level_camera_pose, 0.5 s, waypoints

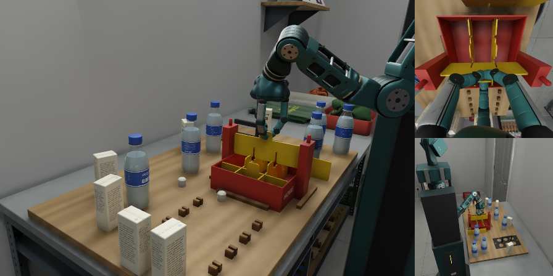R 168 261 813, 2 100 -3, 42 -4 -91, 0, tips 0 -5 151, 5 3 151, -9 5 151. Base. Camera 434, 1 32 95, 100 -3 0
R542565453502600497542496409000t500500500i500500500m500500500 B500500500

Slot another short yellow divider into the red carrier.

R542583453500600499541499409043t500529477i466480463m536479466
